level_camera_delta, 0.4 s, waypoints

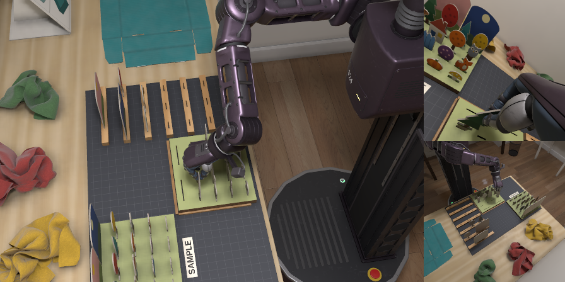R -33 1081 626, 0 100 0, -100 0 4, 0, tips 12 32 105, 15 42 105, 6 37 58, -8 35 51, -18 34 46. Base. Camera 1206, 0 83 56, 100 0 0

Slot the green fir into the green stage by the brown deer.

R500503500501500501500t501508497i501495498m500500501r500500500l501500501 B500500500
